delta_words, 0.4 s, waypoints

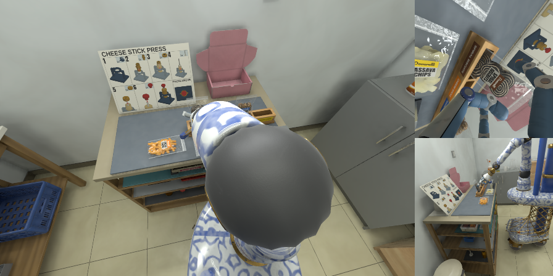R -28 524 463, -9 75 66, -16 -66 73, 92, tips 0 28 99, 59 34 146, -58 34 146. Base. Camera 1437, 0 82 58, 100 0 0

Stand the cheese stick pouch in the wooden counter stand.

R left 4 up 35 near 55 tipnear 10 cw 7 tipleft 7 open 1t500499499i500500500m500500500 B500500500
